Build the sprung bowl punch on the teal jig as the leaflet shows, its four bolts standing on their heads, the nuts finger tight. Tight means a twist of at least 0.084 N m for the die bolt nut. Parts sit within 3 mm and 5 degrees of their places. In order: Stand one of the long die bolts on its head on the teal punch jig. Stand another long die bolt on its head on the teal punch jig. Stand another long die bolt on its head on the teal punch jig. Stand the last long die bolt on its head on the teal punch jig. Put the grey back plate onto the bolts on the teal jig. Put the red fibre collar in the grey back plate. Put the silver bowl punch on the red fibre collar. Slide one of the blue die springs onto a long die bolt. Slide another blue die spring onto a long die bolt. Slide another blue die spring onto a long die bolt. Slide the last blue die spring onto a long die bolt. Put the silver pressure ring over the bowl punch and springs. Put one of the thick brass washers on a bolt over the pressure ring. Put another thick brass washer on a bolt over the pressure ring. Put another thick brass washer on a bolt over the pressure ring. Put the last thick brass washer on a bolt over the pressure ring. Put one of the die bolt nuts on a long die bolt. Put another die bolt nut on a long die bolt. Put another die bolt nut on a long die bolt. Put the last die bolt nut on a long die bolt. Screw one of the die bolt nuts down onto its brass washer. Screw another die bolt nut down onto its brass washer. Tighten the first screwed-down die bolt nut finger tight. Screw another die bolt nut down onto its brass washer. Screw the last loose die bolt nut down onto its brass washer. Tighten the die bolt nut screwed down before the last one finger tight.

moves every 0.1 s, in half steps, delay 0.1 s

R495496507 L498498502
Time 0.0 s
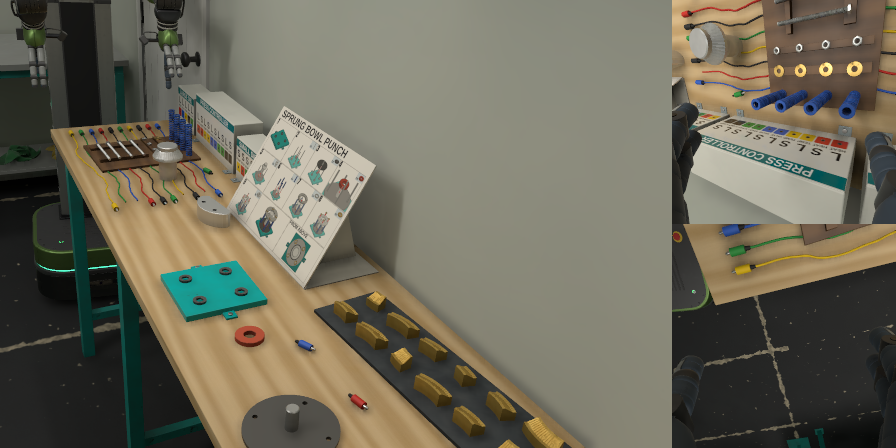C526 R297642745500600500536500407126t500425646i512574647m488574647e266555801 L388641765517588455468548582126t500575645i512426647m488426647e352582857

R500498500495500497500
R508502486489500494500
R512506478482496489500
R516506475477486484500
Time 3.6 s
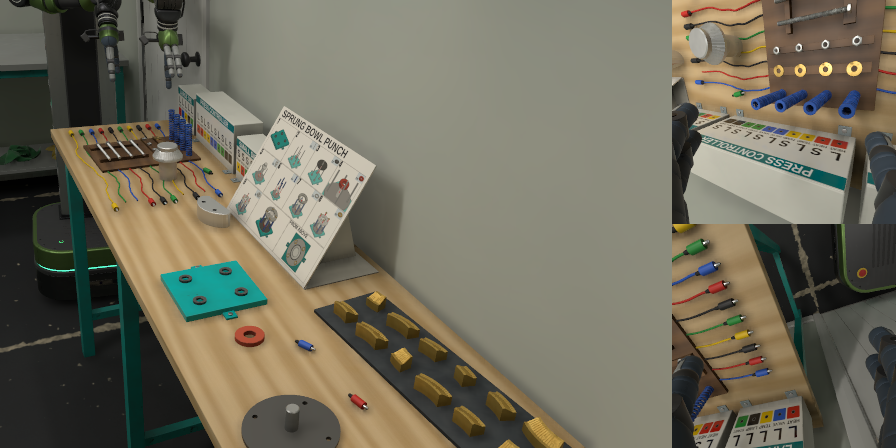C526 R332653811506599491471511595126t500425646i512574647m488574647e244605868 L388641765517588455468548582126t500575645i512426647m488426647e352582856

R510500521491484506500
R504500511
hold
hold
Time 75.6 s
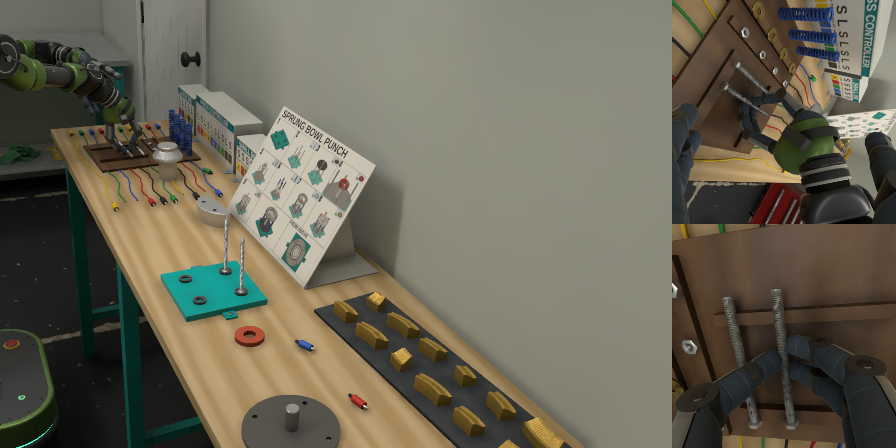C526 R361687732512599507416514448002t500490645i512509646m488509646e312603643 L342653751573561468558421482126t500575645i512426647m488426647e245609703

R499440494509510515500
R498446486515518528500
R497456482521526541500
R499462480525532551500
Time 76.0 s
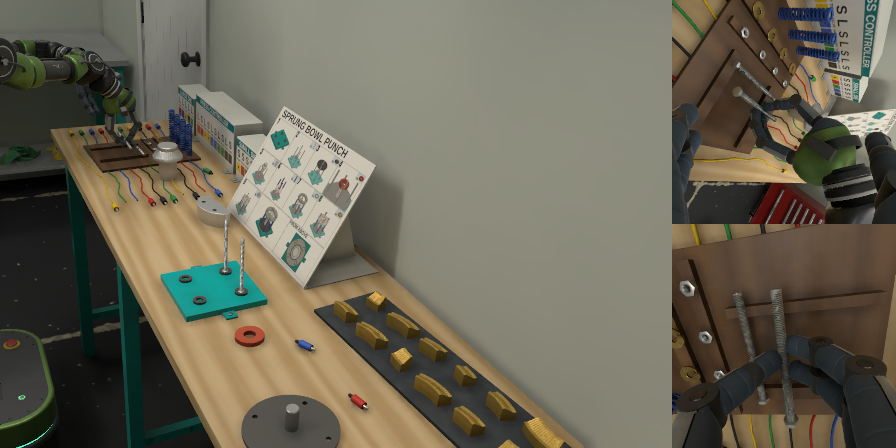C526 R360678731503599512412508454002t500490645i512509646m488509646e311604637 L342653751573561468558421482126t500575645i512426647m488426647e245609703

R499466480526536556500
R499466480526538558500
R496468478526538558500
R494470479524540557500
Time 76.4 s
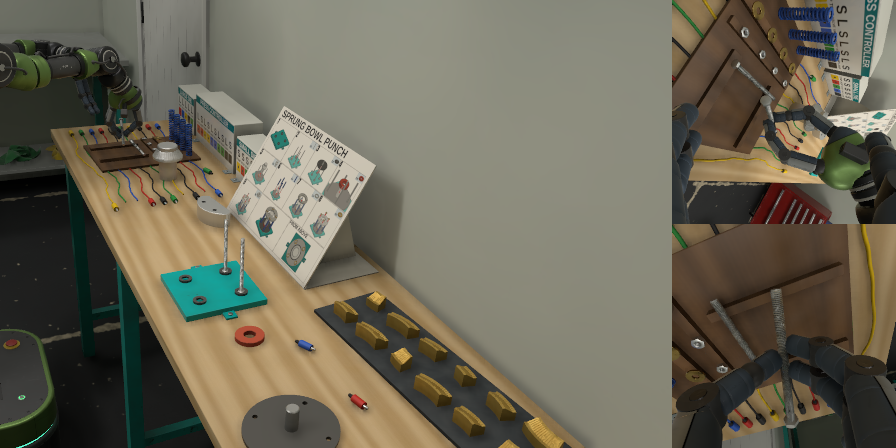C526 R360672728475592529405483473002t500490645i512509646m488509646e313606633 L342653751573561468558421482126t500575645i512426647m488426647e245609703

R494470479522540557500
R494470479522540557500
R496474478522540557500
R494476479520542557500
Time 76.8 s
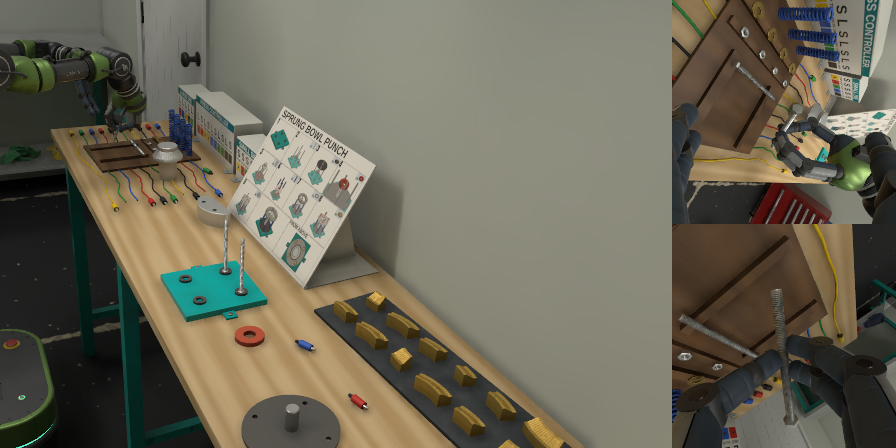C526 R358667726456575549411454491002t500490645i512509646m488509646e314606628 L342653751573561468558421482126t500575645i512426647m488426647e245609703

R494476479520542557500
R492476479518542558500
R492478479518542560500
R492478479516542560500
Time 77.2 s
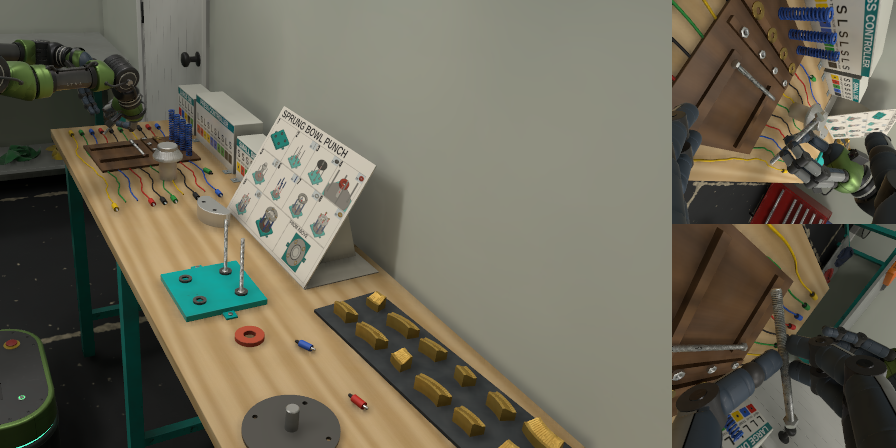C526 R357662723450552569431427504002t500490645i512509646m488509646e313607624 L342653751573561468558421482126t500575645i512426647m488426647e245609703

R492482479516542560500
R491482481514540556500
R494488487511528539500
hold
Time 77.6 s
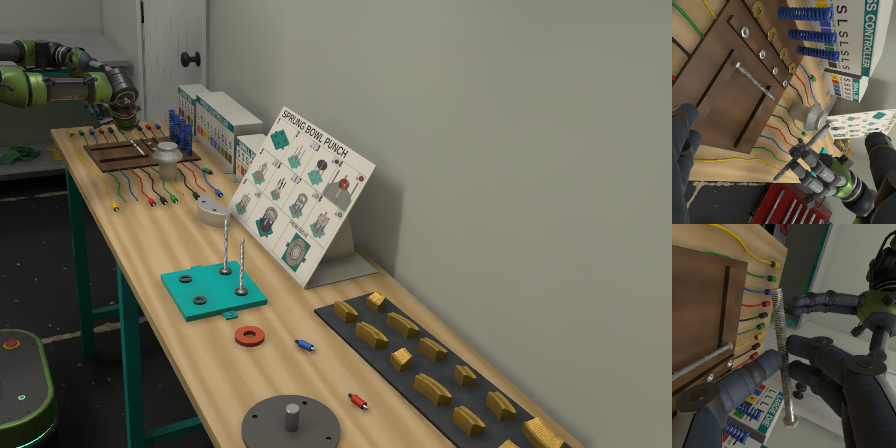C526 R356659720455528585462408510002t500490645i512509647m488509646e310608619 L342653751573561468558421482126t500575645i512426647m488426647e245609703

hold
R498498498500500502500
hold
hold
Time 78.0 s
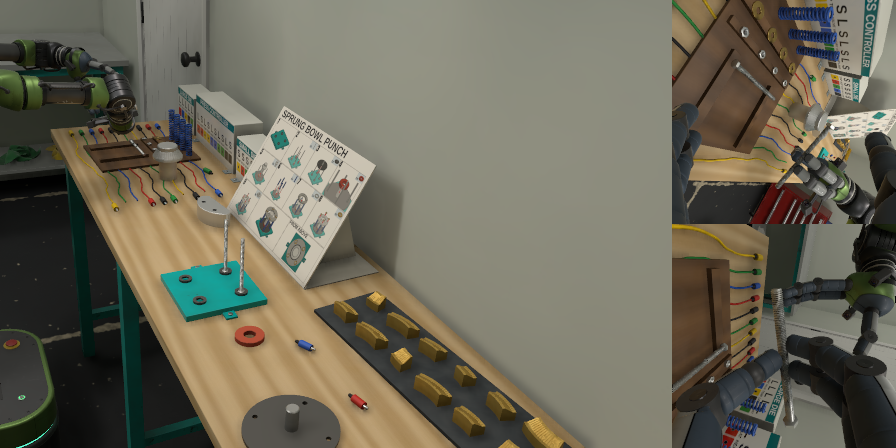C526 R356658720457524587467406510002t500490645i512509647m488509646e310608619 L342653751573561468558421482126t500575645i512426647m488426647e245609703

hold
R497494492505512519500
R493488485509526539500
R490486479511538555500
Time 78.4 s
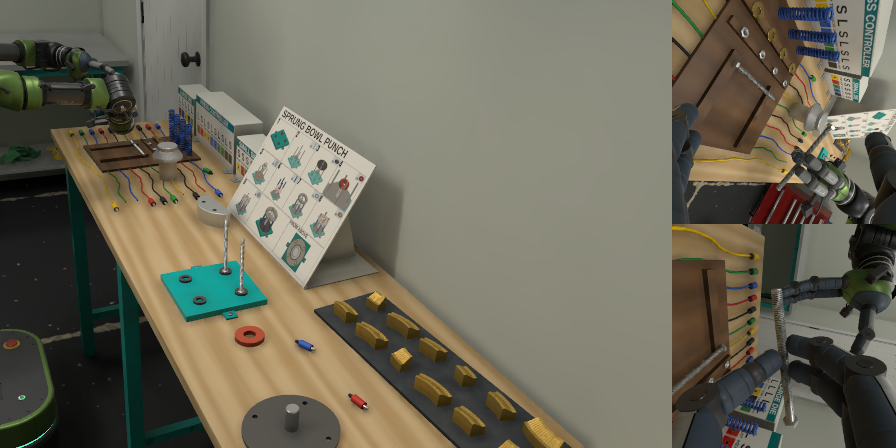C526 R356657719460518590477403509002t500490645i512509647m488509646e309608618 L342653751573561468558421482126t500575645i512426647m488426647e245609703

R488486480512540561500
R489486482512540561500
R489486482513538563500
R489486482513538563500
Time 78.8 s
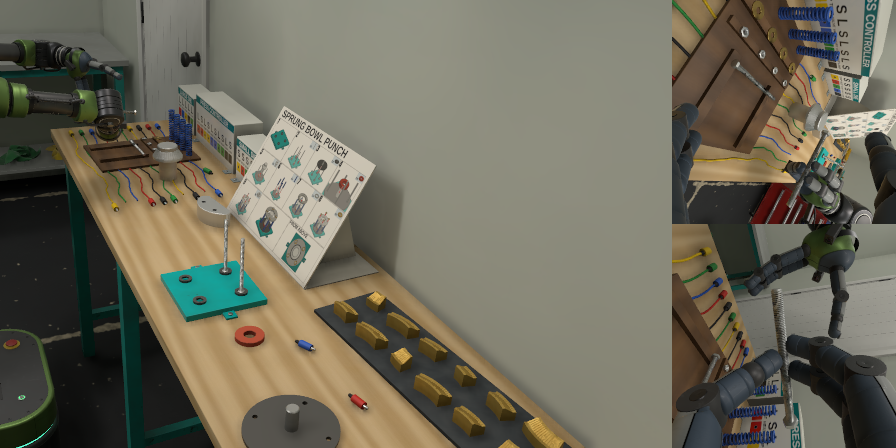C526 R355655716479500598514401503002t500490645i512509647m488509646e303609613 L342653751573561468558421482126t500575645i512426647m488426647e245609703

R489486482513538563500
R489488482513536563500
R487490482513536563500
R487490484515534564500
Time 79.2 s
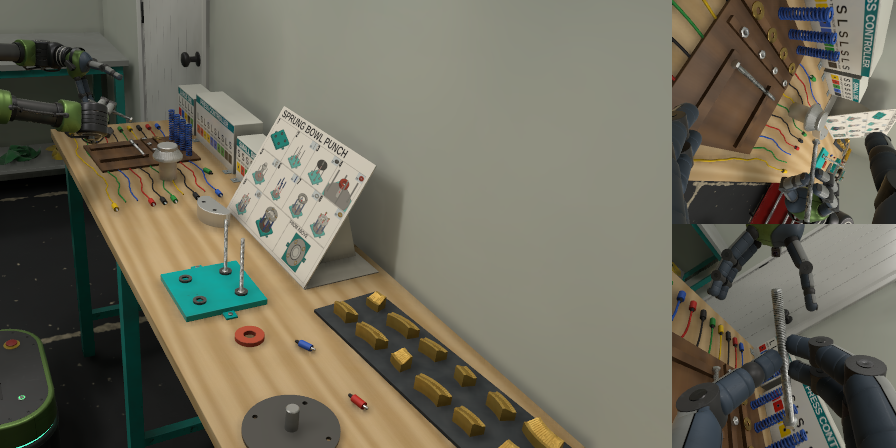C526 R354652713503490599549413490002t500490645i512509647m488509646e297609608 L342653751573561468558421482126t500575645i512426647m488426647e245609703

R487490484515534564500t500514494i500487494m500487494
R489490482515532564500
R489492482515532564500
R489492482515530564500
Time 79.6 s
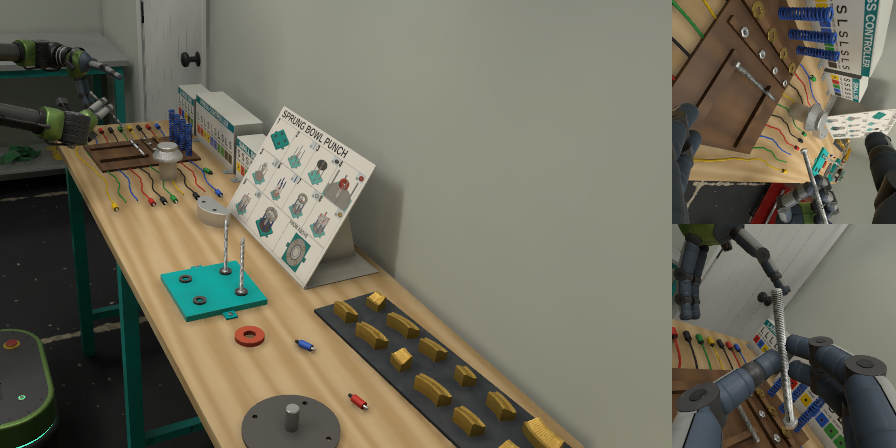C526 R352651711528487595574439471002t500490645i512509646m488509646e291608603 L342653751573561468558421482126t500575645i512426647m488426647e245609703

R489494484515530566500
R489492484517528564500
R489494484517526562500
R489496484518522556500
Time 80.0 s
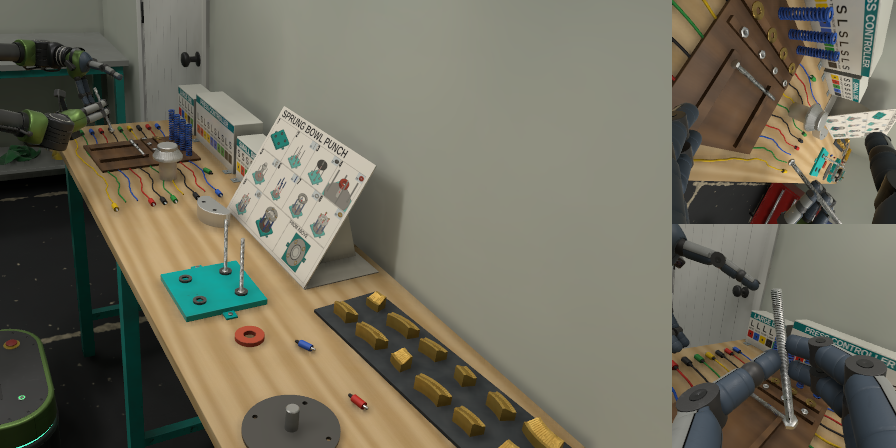C526 R351650708547494588584473453002t500490645i512509646m488509646e286607597 L342653751573561468558421482126t500575645i512426647m488426647e245609703

R492496487516518548500
R492498491512514536500
R495498495508510525500
hold
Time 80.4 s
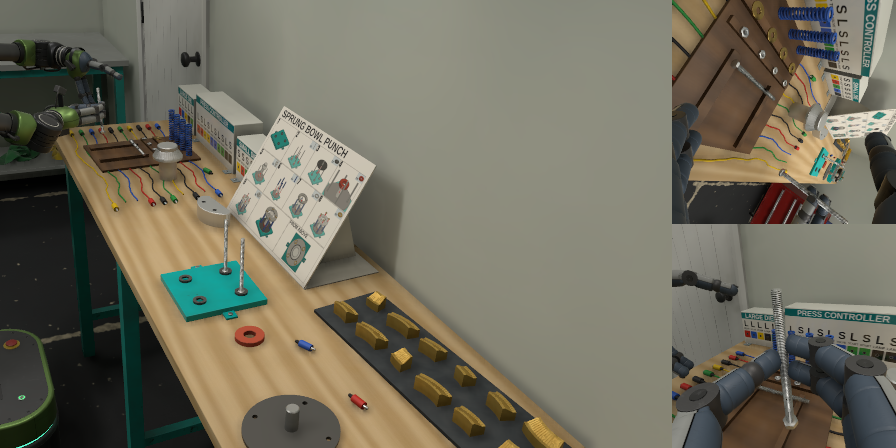C526 R350650706556500583583498444002t500490645i512509646m488509646e285606593 L342653751573561468558421482126t500575645i512426647m488426647e245609703

hold
hold
hold
B500498500
B500494500
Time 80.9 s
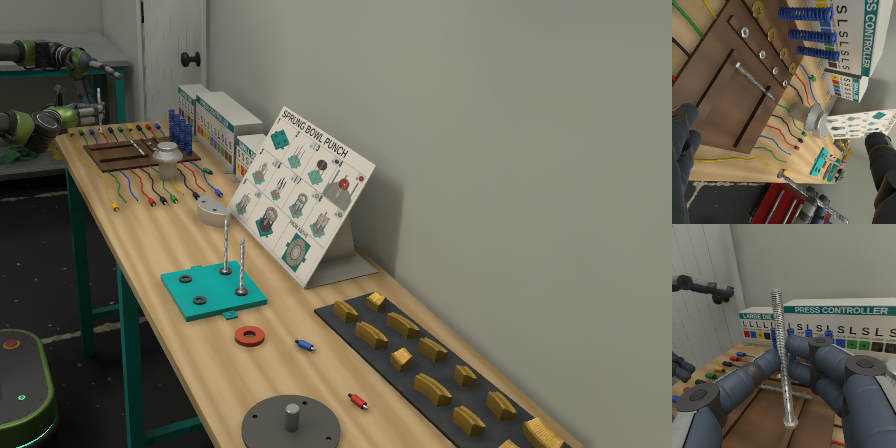C526 R350650706557500582582500443002t500490645i512509646m488509646e285606593 L342653751573561468558421482126t500575645i512426647m488426647e245609703

R499498496 B500488500
B501481500
B501474500
B502468500
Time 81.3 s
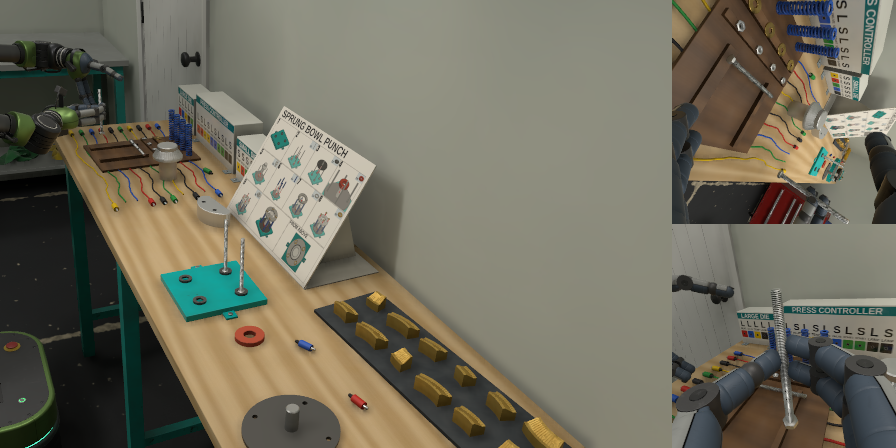C526 R353650702557500582582500443002t500490645i512509646m488509646e289606587 L345653747573561468558421482126t500575645i512426647m488426647e248609697

B502462501
B502456501
B501451500
B502447500
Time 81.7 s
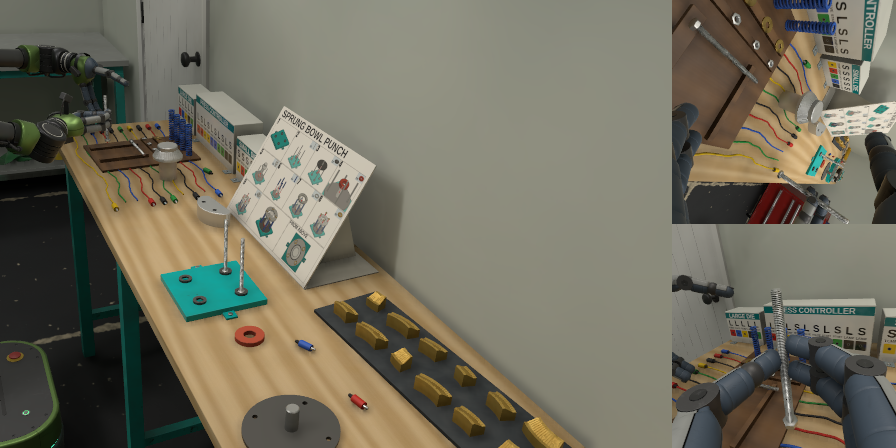C526 R362650687557500582582500443002t500490645i512509646m488509646e298606571 L353653732573561469558421482126t500575645i512426647m488426647e257609681

B502442500
B503438501
B503435501
B503432501
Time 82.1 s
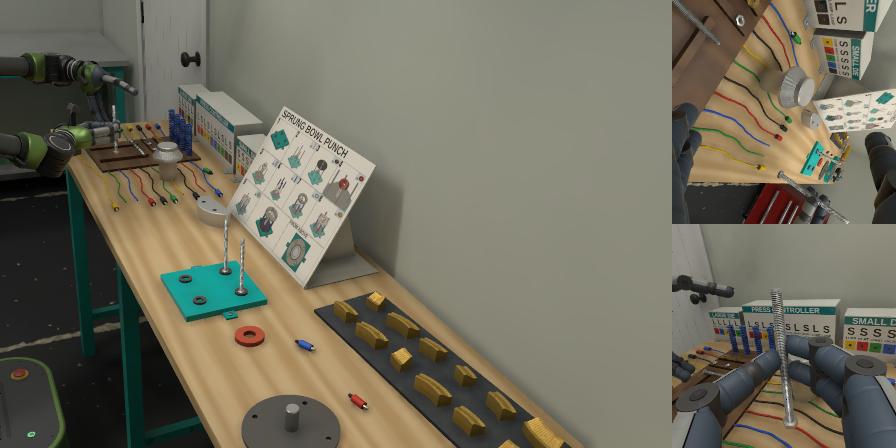C526 R374650666557500582582500443002t500490645i512509646m488509646e311606550 L365653711573561469558421482126t500575645i512426647m488426647e270609659

B502429500
B503427500
B503427501
B503426501
